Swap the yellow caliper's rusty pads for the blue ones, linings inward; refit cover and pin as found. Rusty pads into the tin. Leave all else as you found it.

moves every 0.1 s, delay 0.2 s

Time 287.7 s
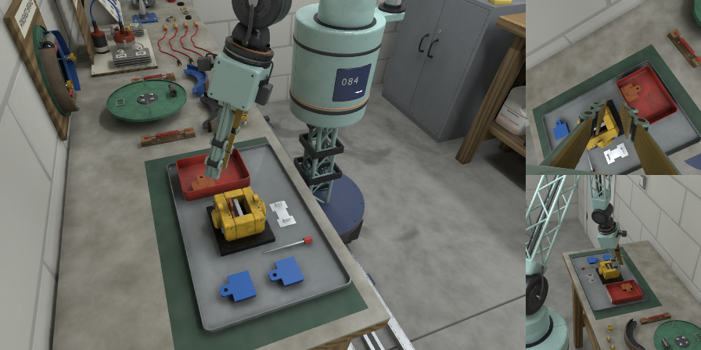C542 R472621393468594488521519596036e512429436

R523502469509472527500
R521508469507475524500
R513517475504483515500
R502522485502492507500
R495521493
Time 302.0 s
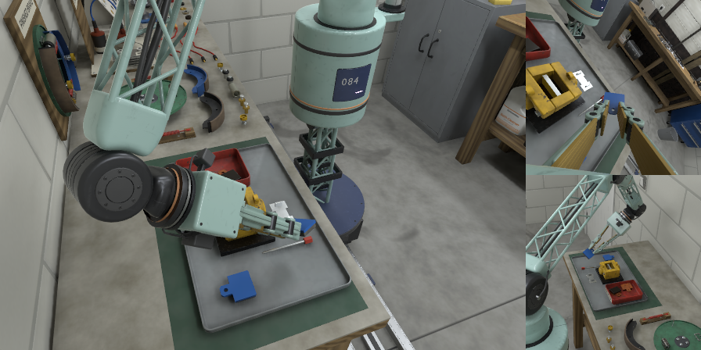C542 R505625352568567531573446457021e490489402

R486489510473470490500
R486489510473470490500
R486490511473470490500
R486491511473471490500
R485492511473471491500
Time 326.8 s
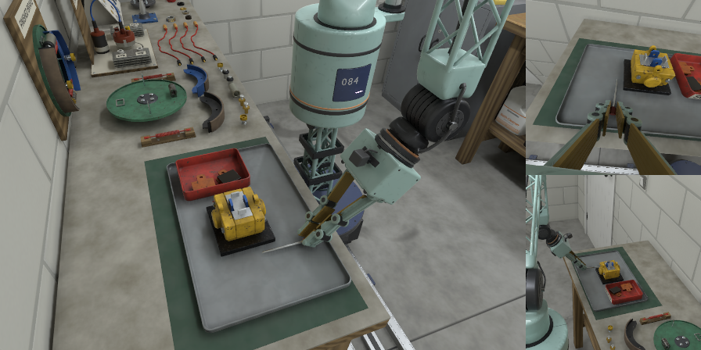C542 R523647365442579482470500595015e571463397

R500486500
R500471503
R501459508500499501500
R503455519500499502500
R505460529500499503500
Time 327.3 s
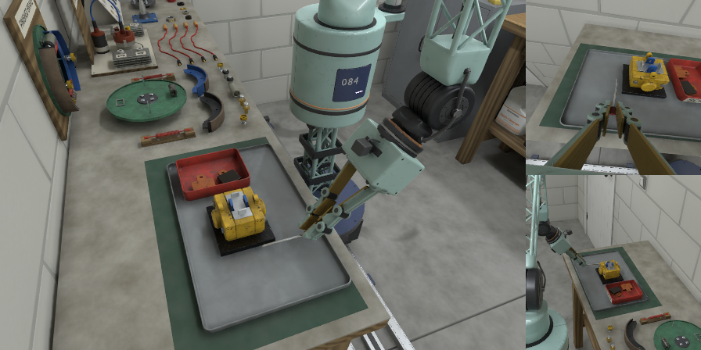C542 R523639366442579481469500595015e571458400

R506475540500499503500
R505491547500500503500
R502506542500500503500
R498514533
R493514520
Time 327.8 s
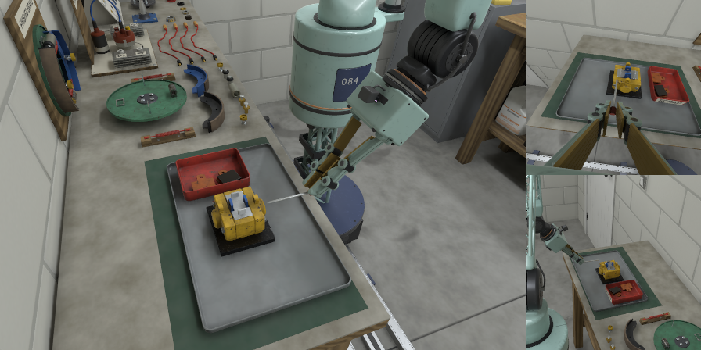C542 R525625384441577477466502594015e574442413

R490509509
R492504502
R496501499
R499500499
hold
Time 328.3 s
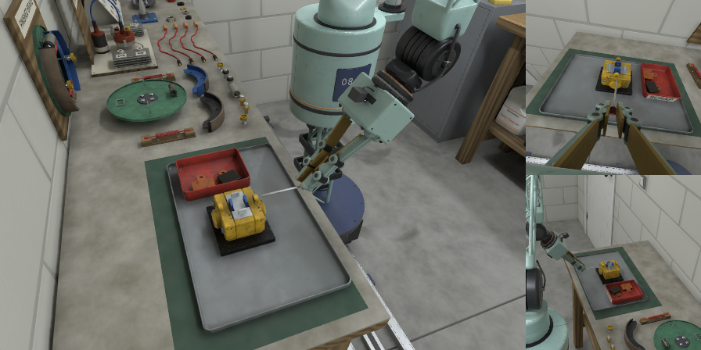C542 R522630391439577479467500594015e574447409

hold
R497500499500499500500
R494499497500498500500
R491499496
R489499496
R484500495
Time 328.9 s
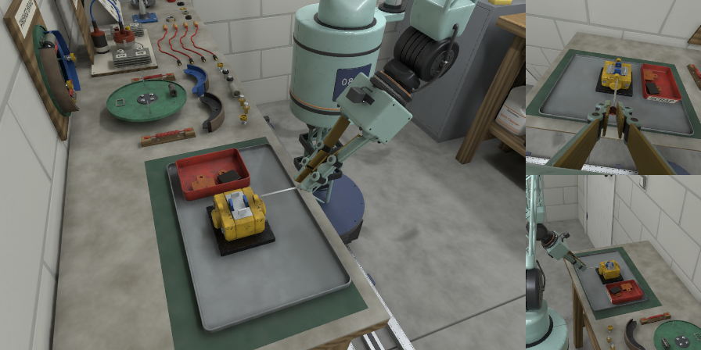C542 R521629390439576478466500594015e572447409

R480500493
R478500492
R476500492
R475500491
R475500491
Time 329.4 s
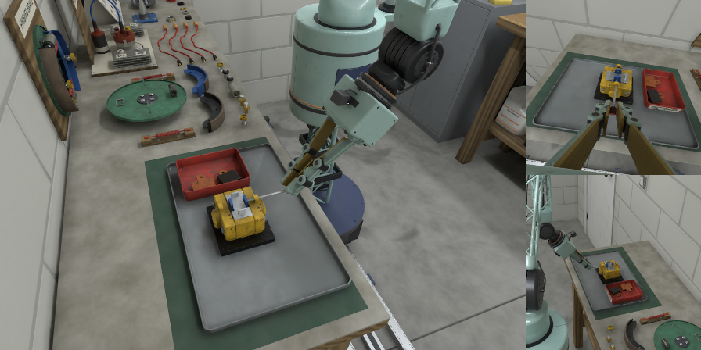C542 R512629387440577478466500594015e563446408

R477499492
R480499493
R484499494
R489500496
R494500497
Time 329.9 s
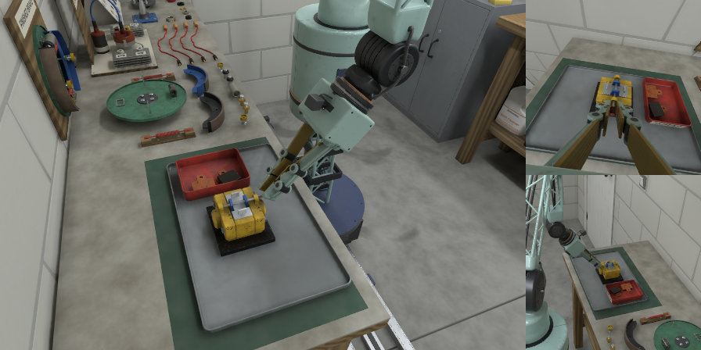C542 R500629383440577478466500594015e552446409

R497500499
hold
hold
R499500499500500500540
R499500499500500500540
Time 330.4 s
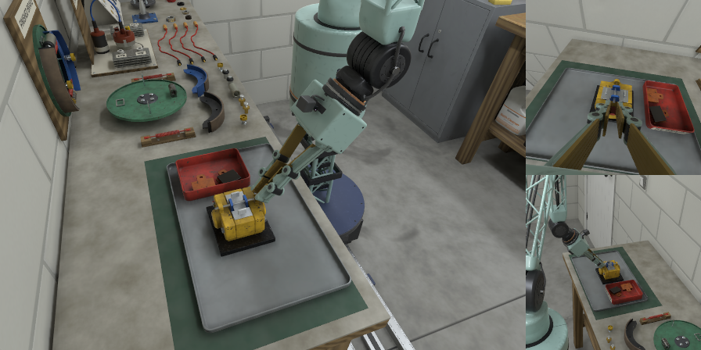C542 R497629382440577478465500594015e549447409

R499500499500500501540
R499500500499500501540
R499500500499500501540
R498499500500500500540
R499500499500500500540
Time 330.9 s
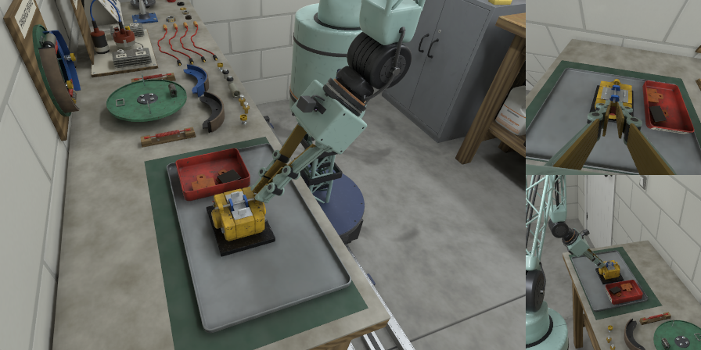C542 R497629382440577478466500594015e549447409

R500500500500500500538
hold
R500500500
hold
hold
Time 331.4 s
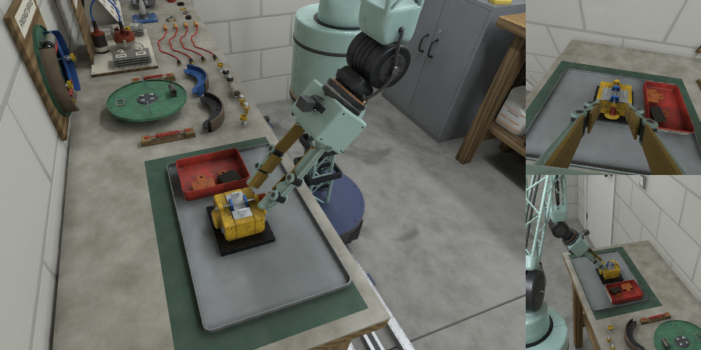C542 R497629382440577478465500594060e549447409

R502496501
R505490502
R509479503
R513467505
R517460506
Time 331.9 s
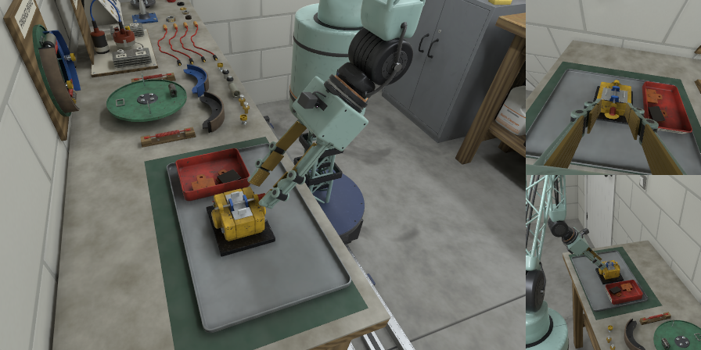C542 R498627382440577478465500594060e550445410

R519459507
R517464506501500500500
R513471505
R510479503
R507486502
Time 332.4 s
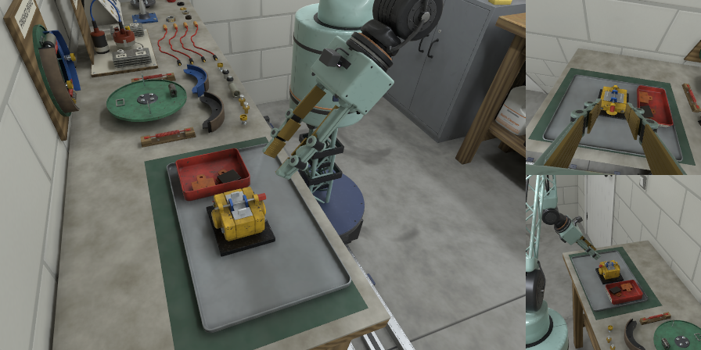C542 R507608385440577477465500594060e557428425

R504492502
R501496501
R500498500
hold
hold
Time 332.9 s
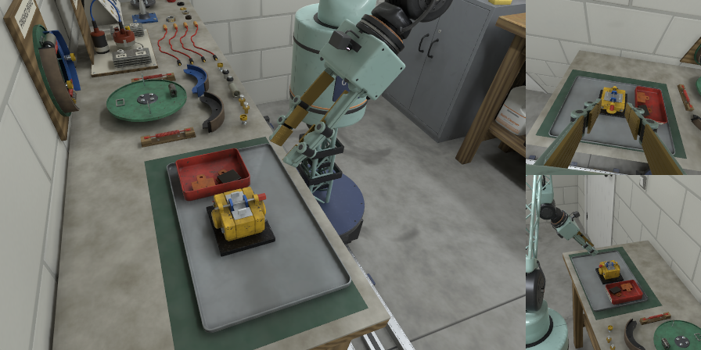C542 R509602386440577478465500594060e560422432

hold
hold
hold
hold
hold
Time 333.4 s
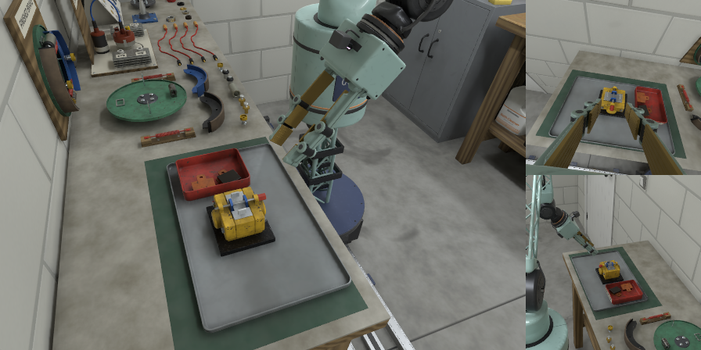C542 R509602386440577478465500594060e560422432

hold
hold
hold
hold
hold
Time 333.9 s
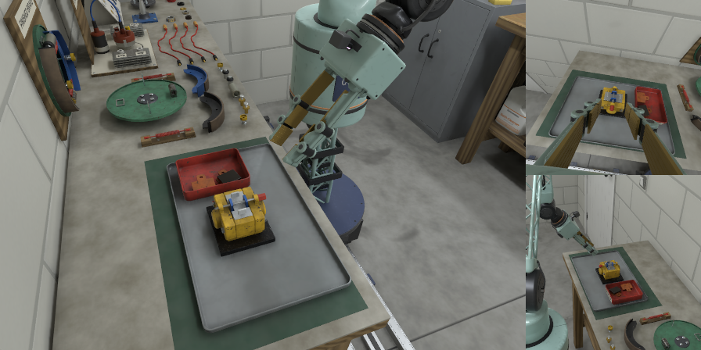C542 R509602386440577478465500594060e560422432

done
